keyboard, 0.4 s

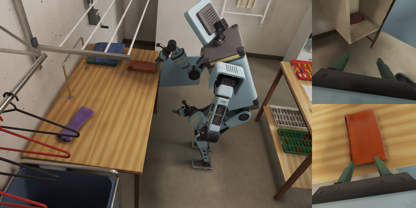R 69 1142 1700, -54 84 6, 12 1 99, 60. L 264 1379 1409, -45 56 69, 84 1 54, 80. Base. Camera 1994, 4 69 73, 100 -6 0

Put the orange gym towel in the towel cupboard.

R> a62 f11 w11 j1
